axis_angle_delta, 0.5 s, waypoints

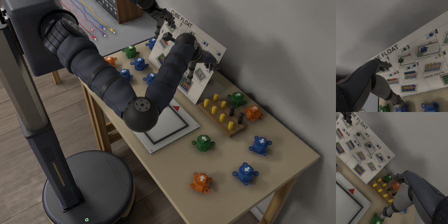R 500 -318 292, 0 0 -100, 96 28 0, 96, tips 15 -12 123, 21 106 124, 4 106 125, -13 107 122, -28 104 102. L 571 65 240, 0 0 -100, -96 -27 0, 96, tips 15 12 123, 21 -106 124, 4 -106 125, -13 -107 122, -28 -104 102. Camera -74 -1062 1089, 34 58 -74, 86 -51 0

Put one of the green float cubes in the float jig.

right position: 0.0 0.0 0.0; gripper: 7.2; index: -0.6 0.0 0.0; middle: 0.3 -6.3 -4.7; ring: 0.2 -6.7 -5.2; little: 0.7 -6.7 -3.8
left position: 0.0 0.0 0.0; rotation: 0.02 0.09 -1.00 0.1
